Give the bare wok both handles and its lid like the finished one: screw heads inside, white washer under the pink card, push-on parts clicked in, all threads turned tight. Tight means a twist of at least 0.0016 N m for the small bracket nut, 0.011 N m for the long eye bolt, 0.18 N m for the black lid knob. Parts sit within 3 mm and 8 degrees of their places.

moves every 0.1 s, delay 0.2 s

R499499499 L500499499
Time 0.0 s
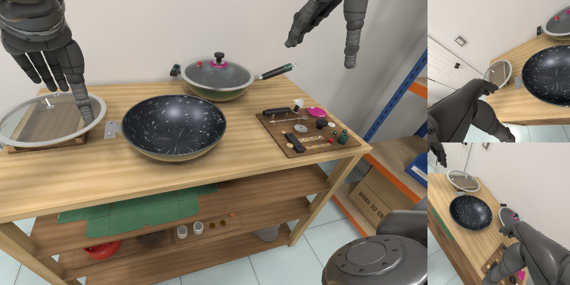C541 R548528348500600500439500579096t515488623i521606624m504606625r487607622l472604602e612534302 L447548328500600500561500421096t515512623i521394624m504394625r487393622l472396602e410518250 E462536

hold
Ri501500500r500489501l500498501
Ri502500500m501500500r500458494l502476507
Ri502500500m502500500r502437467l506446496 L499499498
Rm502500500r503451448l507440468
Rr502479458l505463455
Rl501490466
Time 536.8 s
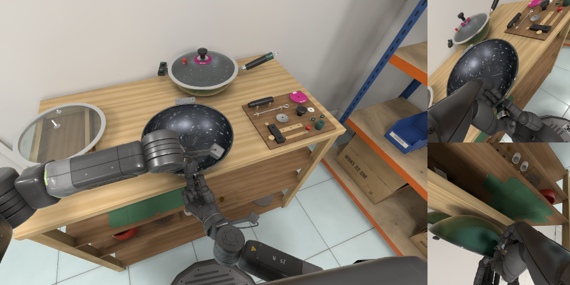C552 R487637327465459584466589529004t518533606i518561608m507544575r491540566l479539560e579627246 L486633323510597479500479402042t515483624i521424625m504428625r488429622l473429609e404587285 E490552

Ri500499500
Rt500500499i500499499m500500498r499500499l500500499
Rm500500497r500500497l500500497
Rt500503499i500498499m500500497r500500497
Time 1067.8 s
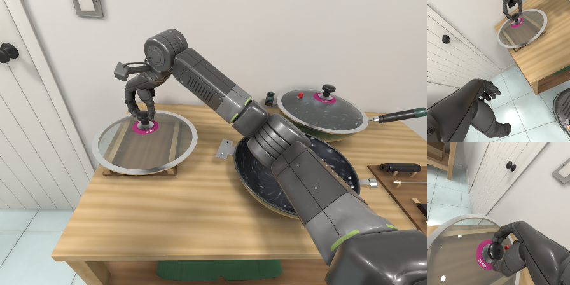C539 R454583379500600500421500561034t510521624i529568626m512573626r490542562l478541556e538566332 L403563275505597474517474405066t515494624i521412626m504413625r488412622l473413610e372553207 E470533

Rt508512498i492497499m494492499
Rt508512498i493496499m495491498
Ri494496499m496491498
Rt504501500i496501500m497498500
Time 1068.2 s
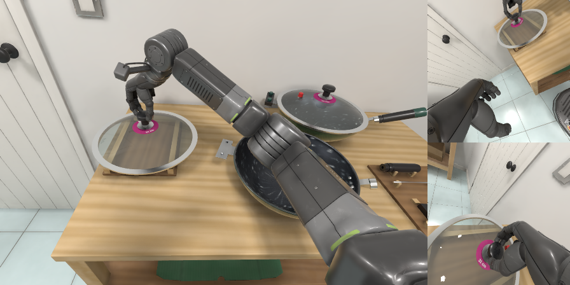C539 R454583379500600500421500561035t518521624i521572626m503571626r490542562l478541556e538566332 L403564275505597474517474405066t515494624i521412626m504413625r488412622l473413610e372553207 E470533

Rt503499500i499503500m497501500
Rt503497500i500504500m497503500
Rt500496500i503503500m500504500
Rt493496500i508500500m506505500
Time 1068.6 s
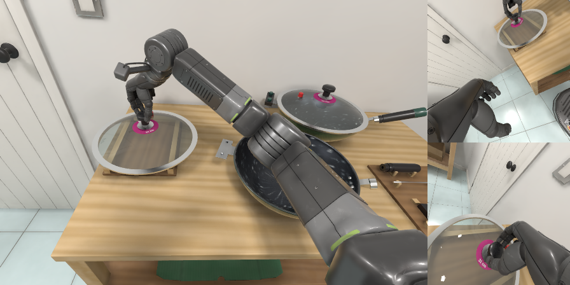C539 R454583378500600500421500561037t524521625i517575626m498570626r490542562l478541556e538566332 L403563275505597474517474405066t515494624i521412626m504413625r488412622l473413610e372553207 E470533

Rt487497500i513496500m512505500
Rt484499500i513493500m514504500
Rt489502499i508493499m510501499
Rt496507499i502493499m505496499
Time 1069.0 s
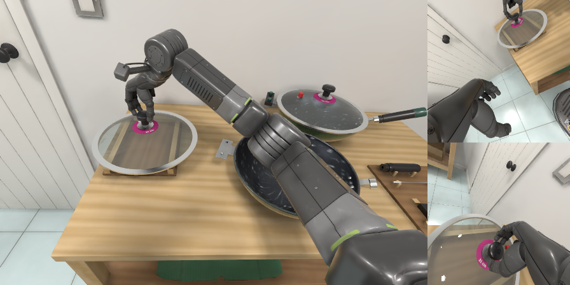C539 R454583378500600500421500561043t515517625i528574626m507576626r490542562l478541556e538566332 L403563275505597474517474405066t515494624i521412626m504413625r488412622l473413610e372553207 E470533

Rt501512499i497493499m501492499
Rt503513499i496493499m499492499
Rt505510499i496495500m498493499
Rt506510499i496496500m497493499
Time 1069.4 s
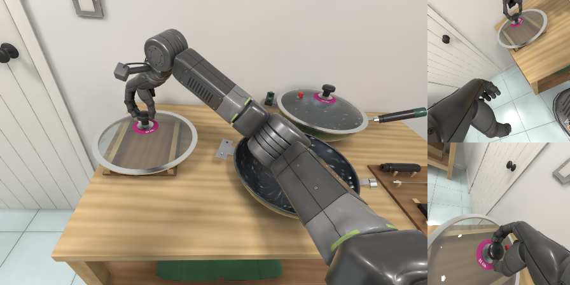C539 R454583378500600500421500561033t507522624i531566625m514574625r490542562l478541556e538566332 L403563275505597474517474405066t515494624i521412626m504413625r488412622l473413610e372553207 E470533

Rt507510498i495497499m496493498
Rt508510498i494498498m494493498
Rt509511497i493498498m493492498
Rt509511498i492497499m493492499
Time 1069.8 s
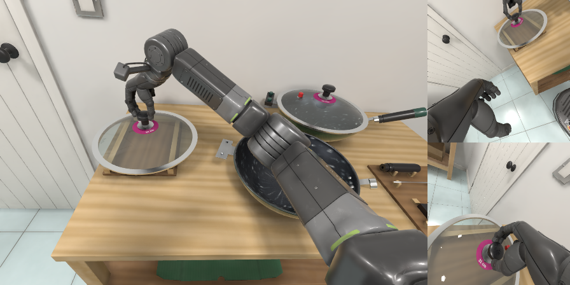C539 R454583379500600500421500561035t510521624i529568626m511573625r490542562l478541556e538566332 L403564275505597474517474405066t515494624i521412626m504413625r488412622l473413610e372553207 E470533

Rt508512498i493496500m495491499
Rt506512498i494496499m496491498
Rt504512498i496495499
Rt503500500i498501500m497500500
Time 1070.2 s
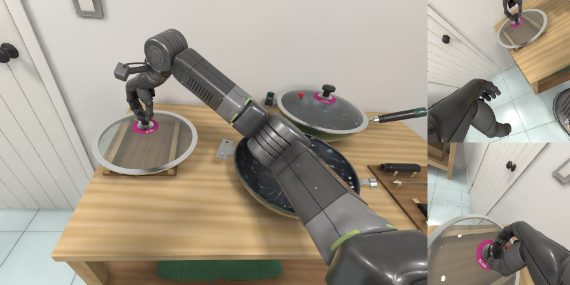C539 R454583379500600500421500561035t520522624i520572626m502570626r490542562l478541556e538566332 L403563275505597474517474405066t515494624i521412626m504413625r488412622l473413610e372553207 E470533

Rt503497500i500504500m497503500
Rt502496500m498504500
Rt496496500i505502500m503505500
Rt489496500i511498500m510505500
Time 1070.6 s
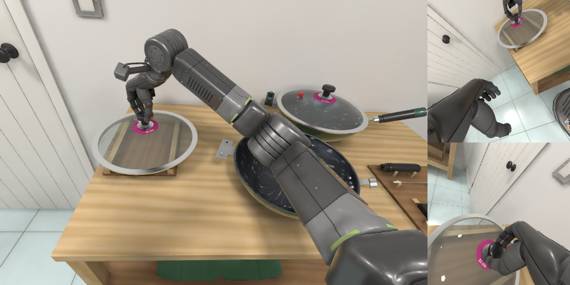C539 R454583378500600500421500561038t524521624i517575626m498571625r490542562l478541556e538566332 L403563275505597474517474405066t515494624i521412626m504413625r488412622l473413610e372553207 E470533

Rt484498500i514494500m514504500
Rt487501500i511493500m512502500
Rt493505499i504493499m507498499
Rt499510499i499493499m502494499
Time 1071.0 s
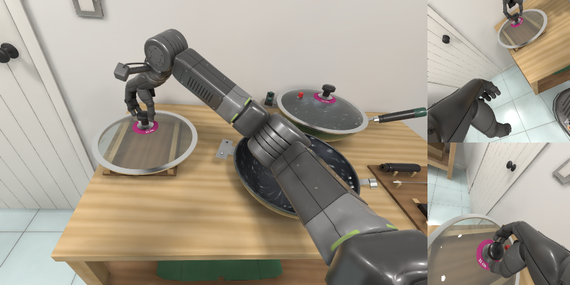C539 R454583378500600500421500561043t511517624i530573626m510577626r490542562l478541556e538566332 L403563275505597474517474405066t515494624i521412626m504413625r488412622l473413610e372553207 E470533

Rt502513499i496492499m499492499
Rt505510499m498492499
Rt506510499i496496499
Rt507510499i495497499m497493499
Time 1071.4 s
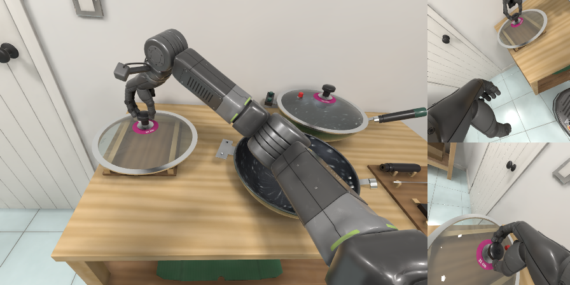C539 R454583378500600500421500561033t507522624i531566625m514574625r490542562l478541556e538566332 L403563275505597474517474405066t515494624i521412626m504413625r488412622l473413610e372553207 E470533

Rt508510498i494498499m495493499
Rt508510498i493498499m494493498
Rt509511498i493497499m493492498
Rt508512498i493496499m494491498
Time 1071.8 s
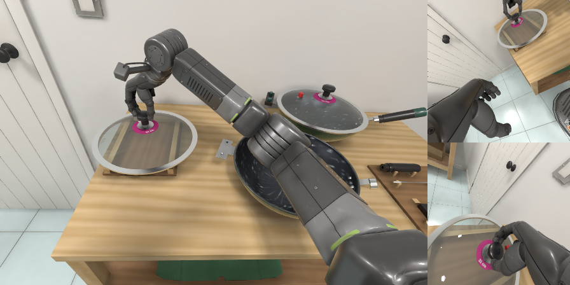C539 R454583379500600500421500561035t512521624i527569626m510573626r490542562l478541556e538566332 L403563275505597474517474405066t515494624i521412626m504413625r488412622l473413610e372553207 E470533

Rt507512498i494496499m495491499
Rt506512498i495495499m497491499
Rt504501500i497500500m497498500
Rt503498499i499503499m497501499
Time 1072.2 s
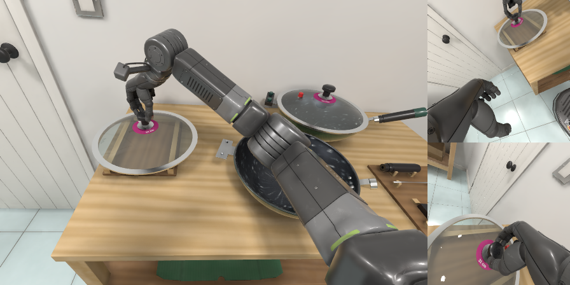C539 R454583379500600500421500561035t521522625i519573626m501570626r490542562l478541556e538566332 L403563275505597474517474405066t515494624i521412626m504413625r488412622l473413610e372553207 E470533

Rt502497499i500504499m497503499
Rt499496500i503502500m501504500
Rt492496500i509499500m507506500
Rt486497500i513495500m513505500
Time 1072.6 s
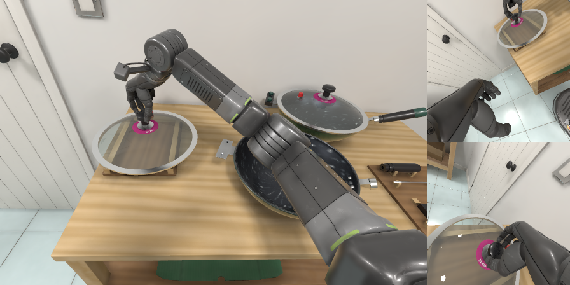C539 R454583378500600500421500561039t524520624i517576625m497571625r490542562l478541556e538566332 L403563275505597474517474405066t515494624i521412626m504413625r488412622l473413610e372552207 E470533

Rt485499500i513493500m514504500
Rt490503500i507494500m509500500
Rt497508500i501493500m504495500
Rt501513499i496492499m500492499
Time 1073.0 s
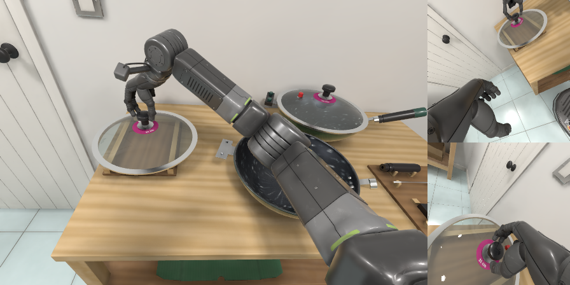C539 R454583378500600500421500561043t509517624i532571625m512577625r490542562l478541556e538566332 L403563275505597474517474405066t515494624i521412626m504413625r488412622l473413610e372553207 E470533

Rt503512498i496493499m499492499
Rt505510498i496496499
Rt506510498i496497499m497493498
Rt507510498i495497499m495493498
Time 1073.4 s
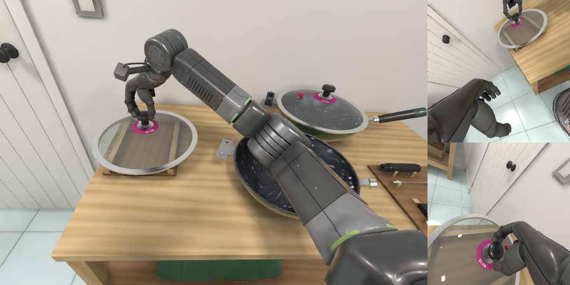C539 R454583378500600500421500561033t507522624i531566625m514574626r490542562l478541556e538566332 L403563275505597474517474405066t515494624i521412626m504413625r488412622l473413610e372553207 E470533

Rt508510498i494498499m494493498
Rt509511498i493498499m493492498
Rt509511498i492497499m494492499
Rt508512498i493496499m494491499
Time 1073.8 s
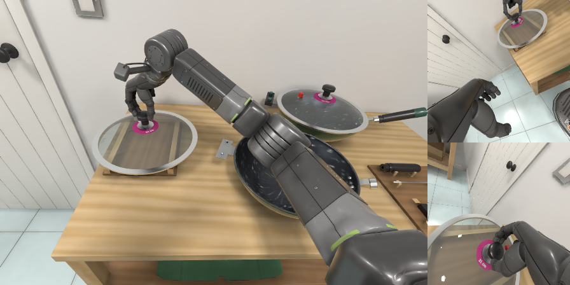C539 R454583378500600500421500561035t513521624i526570626m509573625r490542562l478541556e538566332 L403563275505597474517474405066t515494624i521412626m504413625r488412622l473413610e372552207 E470533

Rt506512498i494496499m496491498
Rt505512498m498492498
Rt503499500i498502500m497500500
Rt503496500i500504500m497503500
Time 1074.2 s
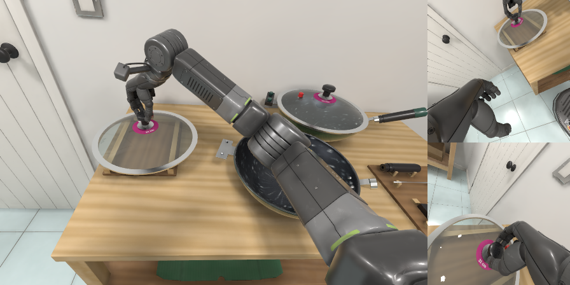C539 R454583379500600500421500561034t522522624i518573626m500569625r490542562l478541556e538566332 L403563275505597474517474405066t515494624i521412626m504413625r488412622l473413610e372552207 E470533

Rt501496500i502504500m499504500
Rt495496500i507501500m505505500
Rt488497500i512497500m511505500
Rt484498500i513494500m514504500
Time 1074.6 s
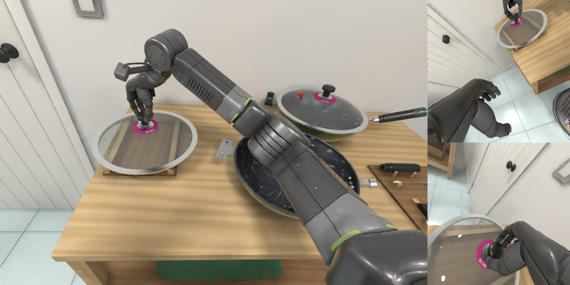C539 R454583378500600500421500561041t524519624i518577626m498572626r490542562l478541556e538566332 L403563275505597474517474405066t515494624i521412626m504413625r488412622l473413610e372552207 E470533

Rt488501500i509493500m511502500
Rt494506499i503493499m506498499
Rt500511499i498492499m501493499
Rt502513499i496492499m499491499
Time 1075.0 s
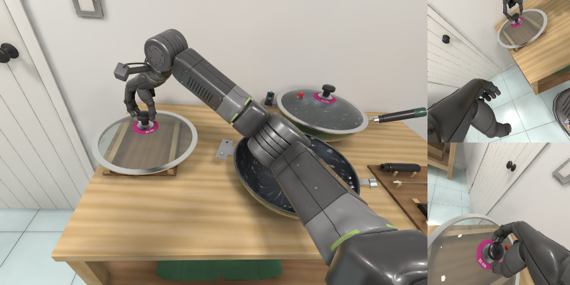C539 R454583378500600500421500561041t508518624i533570626m513577626r490542562l478541556e538566332 L403563275505597474517474405066t515494624i521412626m504413625r488412622l473413610e372553207 E470533

Rt505510499i496495499
Rt506510499m498493499
Rt507510498i495497499m496493498
Rt508510498i494498499m495493498
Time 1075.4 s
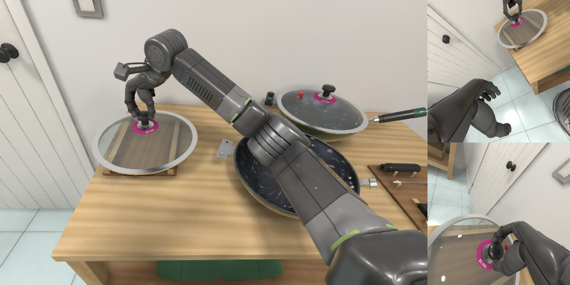C539 R454583378500600500421500561034t508522624i531566625m514573626r490542562l478541556e538566332 L403564275505597474517474405066t515494624i521412626m504413625r488412622l473413610e372553207 E470533

Rt509511498i493498499m494493498
Rt509511498i493497499m493492499
Rt508512498i493497499m494491499
Rt507512497i494496499m495491498
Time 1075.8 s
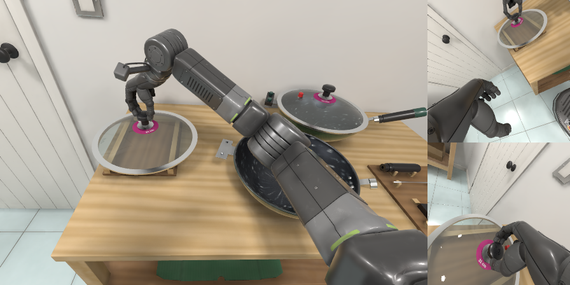C539 R454583379500600500421500561036t515521624i525570625m507572625r490542562l478541556e538566332 L403564275505597474517474405066t515494624i521412626m504413625r488412622l473413610e372553207 E470533

Ri495495499m497492498
Rt504501500i497501500m497499500
Rt503497500i499504500m497502500
Rt502496500i501504500m498503500
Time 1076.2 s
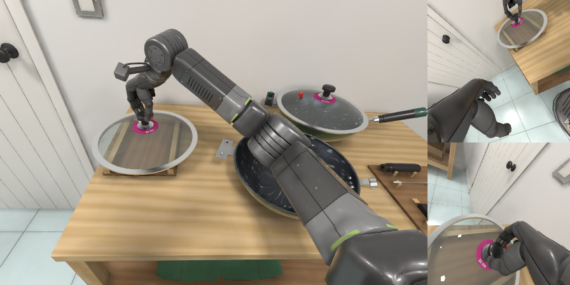C539 R454583379500600500421500561034t522523624i517573625m499569625r490542562l478541556e538566332 L403563275505597474517474405066t515494624i521412626m504413625r488412622l473413610e372552207 E470533

Rt497496500i505502500m502505500
Rt490496500i510498500m509506500
Rt485498500i513495500m514505500
Rt486500500i512493500m513503500
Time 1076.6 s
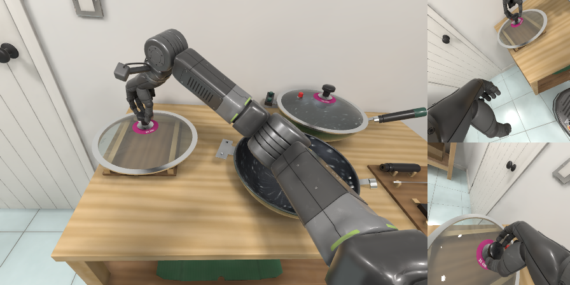C539 R454583378500600500421500561042t522518624i520576626m499573626r490542562l478541556e538566332 L403563275505597474517474405066t515494624i521412626m504413625r488412622l473413610e372553207 E470533

Rt492504500i506494500m508499500
Rt498509499i500493499m503495499
Rt502513499i496492499m500492499
Rt505511499i496494499m498492499
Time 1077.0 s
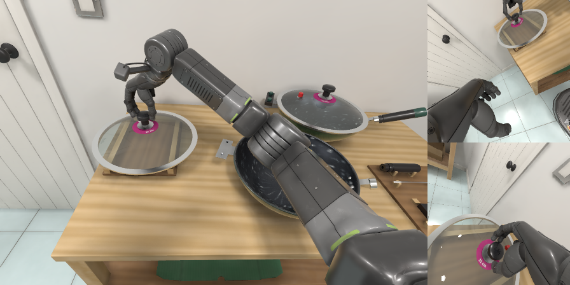C539 R454583378500600500421500561039t507519624i533569626m514576626r490542562l478541556e538566332 L403563275505597474517474405066t515494624i521412626m504413625r488412622l473413610e372553207 E470533

Rt505510499i496496499
Rt506510498i496497499m497493498
Rt507510498i495497499m495493498
Rt508510498i493498499m494493498
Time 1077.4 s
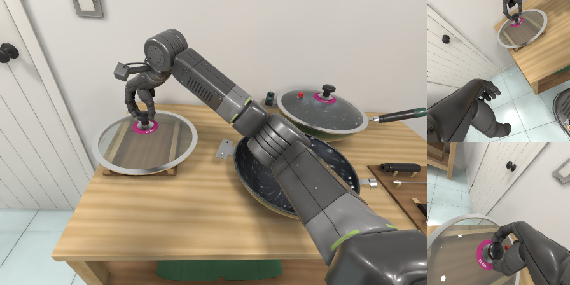C539 R454583378500600500421500561034t508522624i530567625m513573626r490542562l478541556e538566332 L403563275505597474517474405066t515494624i521412626m504413625r488412622l473413610e372553207 E470533

Rt509511498i492498499m493492498
Rt509512498i492497499m494492499
Rt508512498i493496499m495491499
Ri495495499m496491499
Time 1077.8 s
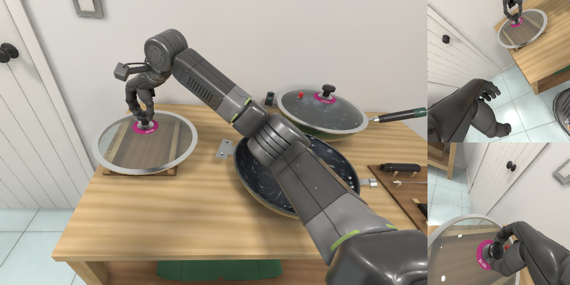C539 R454583378500600500421500561036t516521624i523571626m505572625r490542562l478541556e538566332 L403563275505597474517474405066t515494624i521412626m504413625r488412622l473413610e372553207 E470533

Rt504502500i497500500m497498500
Rt503499500i499503500m497501500
Rt503497500i500504500m497503500
Rt500496499i503503499m500504499
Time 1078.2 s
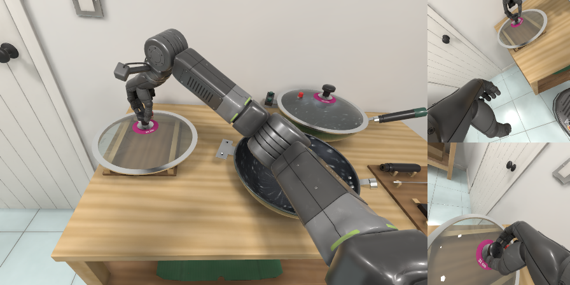C539 R454583379500600500421500561035t523522625i517574626m499569626r490542562l478541556e538566332 L403563275505597474517474405066t515494624i521412626m504413625r488412622l473413610e372553207 E470533

Rt493496500i508500500m506505500
Rt486497500i513496500m512506500
Rt484499500i513493500m514504500
Rt489502500i508493500m510501500
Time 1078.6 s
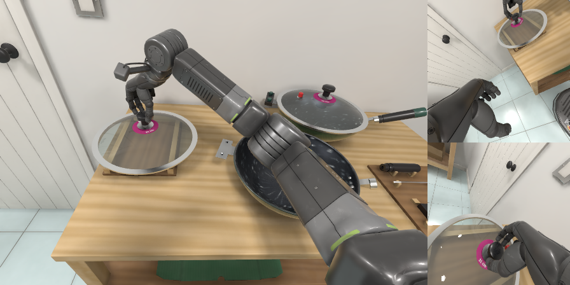C539 R454583378500600500421500561043t520517624i523576625m502575626r490542562l478541556e538566332 L403563275505597474517474405066t515494624i521412626m504413625r488412622l473413610e372553207 E470533

Rt496507499i501493499m505496499
Rt501512499i497493499m501492499
Rt503513499i496493499m499491499
Rt505510499i496495500
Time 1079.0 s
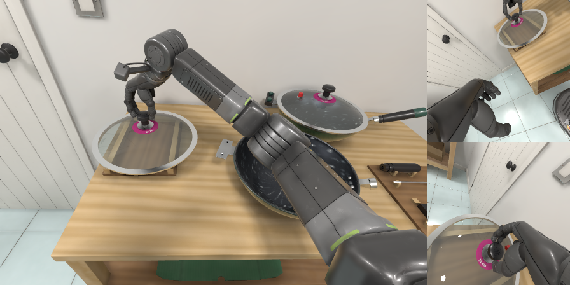C539 R454583379500600500421500561034t507522624i532567625m514574625r490542562l478541556e538566332 L403563275505597474517474405066t515494624i521412626m504413625r488412622l473413610e372553207 E470533

Rt506510499m497493499
Rt507510498i495497499m495493498
Rt508510498i494498499m494493498
Rt509511498i493498499m493492498
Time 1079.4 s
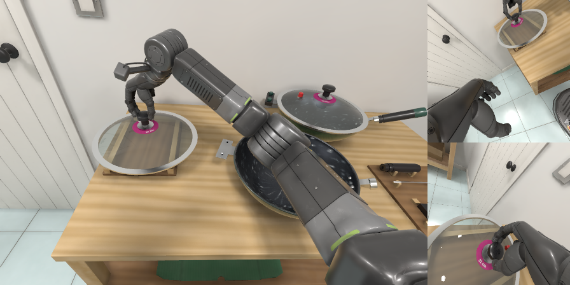C539 R454583379500600500421500561034t509522624i530567626m513574626r490542562l478541556e538566332 L403563275505597474517474405066t515494624i521412626m504413625r488412622l473413610e372553207 E470533

Rt509511498i493497499m494492498
Rt508512497i493496498m494491498
Rt507512497i494495498m496491498
Ri495495499m497491498
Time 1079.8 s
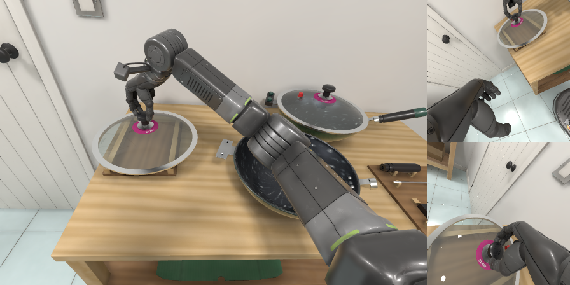C539 R454583379500600500421500561036t517521624i522572626m504572626r490542562l478541556e538566332 L403564275505597474517474405066t515494624i521412626m504413625r488412622l473413610e372553207 E470533

Rt503500500i498501500m497499500
R502499499t503497500i500504500m497503500
Rt501496500i502504500
Rt496496500i506501500m503505500
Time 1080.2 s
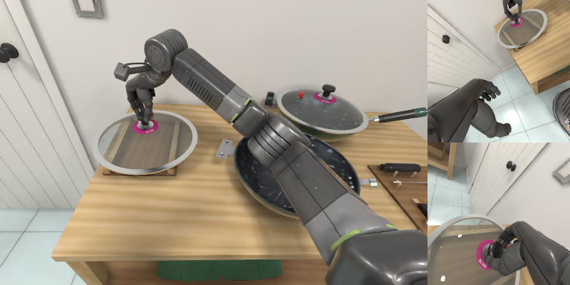C539 R454583378500600500421500561035t524522624i516574625m498569626r490542562l478541556e538566332 L403563275505597474517474405066t515494624i521412626m504413625r488412622l473413610e372552207 E470533

Rt489496500i511497500m510506500
Rt484498500i513494500m515505500
Rt487501500i510493500m513502500
Rt493505500i504494500m507498500
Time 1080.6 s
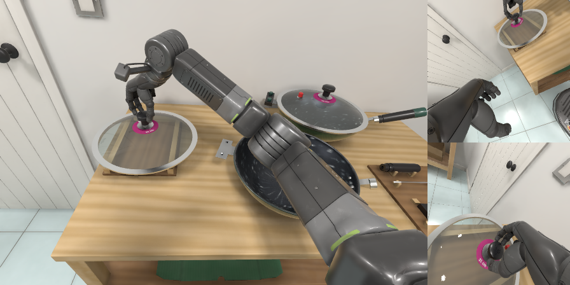C539 R454583379500600500421500561044t517517624i526575625m504576626r490542562l478541556e538566332 L403563275505597474517474405066t515494624i521412626m504413625r488412622l473413610e372553207 E470533

Rt499510499i499493499m502494499
Rt502513499i496492499m499491499
Rt505510499i496494499m498492499
hold
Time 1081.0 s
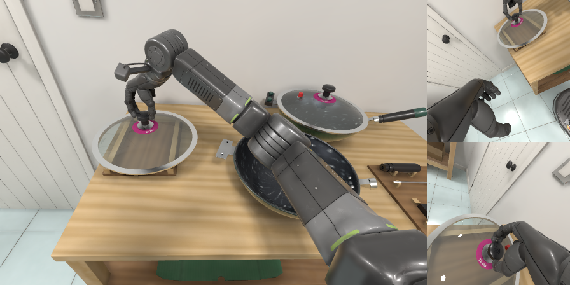C539 R454583379500600500421500561033t507522624i532567625m514574625r490542562l478541556e538566332 L403564275505597474517474405066t515494624i521412626m504413625r488412622l473413610e372553207 E470533

Rt507509498i496496499m496493498
Rt508510498i494497499m495493498
Rt509510498i493498499m494492498
R501499499t509511498i492497499m493492498
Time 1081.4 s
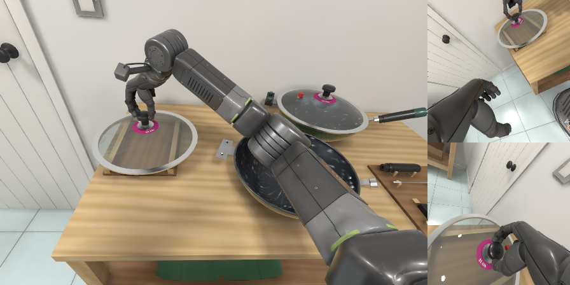C539 R454583379500600500421500561034t510522624i529568626m512573626r490542562l478541556e538566332 L403564275505597474517474405066t515494624i521412626m504413625r488412622l473413610e372553207 E470533

Rt508511498i493496499m494491498
Rt507512498i493496499m495491498
Rt506512498i495495499m497491499
Rt504501500i497500500m497498500
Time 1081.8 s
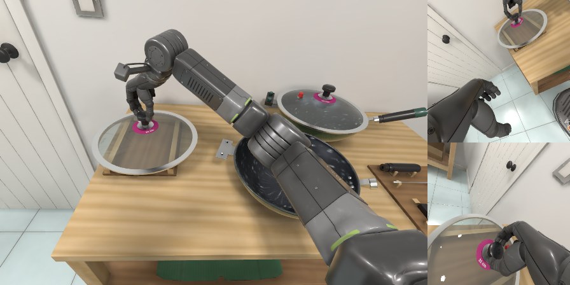C539 R454583379500600500421500561035t518522624i521572626m503571625r490542562l478541556e538566332 L403563275505597474517474405066t515494624i521412626m504413625r488412622l473413610e372552207 E470533

Rt504498500i499503500m497501500
Rt503496500i500504500m497503500
Rt499496500i504502500m501504500
Rt492496500i509499500m507505500
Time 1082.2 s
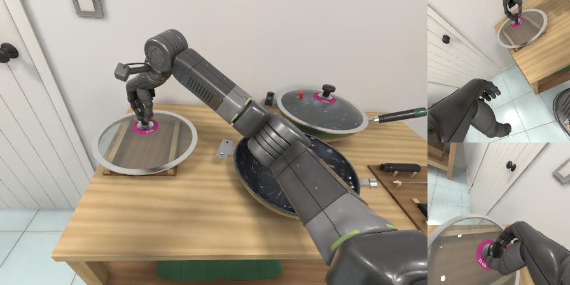C539 R454583378500600500421500561037t524521624i517575626m498570626r490542562l478541556e538566332 L403563275505597474517474405066t515494624i521412626m504413625r488412622l473413610e372552207 E470533

Rt485498500i513495500m513505500
Rt485499499i513494499m514504499
Rt490503499i507494499m509500499
Rt497508499i501493499m504496499
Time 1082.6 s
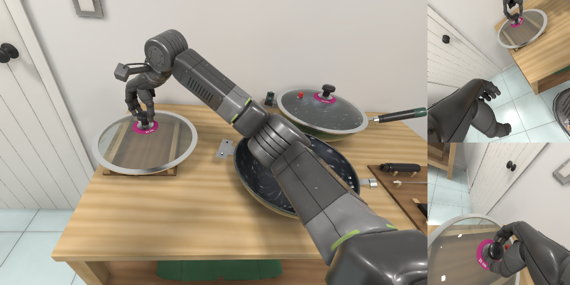C539 R454583378500600500421500561043t513517625i529573626m507576626r490542562l478541556e538566332 L403563275505597474517474405066t515494624i521412626m504413625r488412622l473413610e372553207 E470533

Rt501512499i496492499m500492499
Rt503512499i496493499m499492499
Rt505510499m498493499
Rt506510499i496496500m497493499
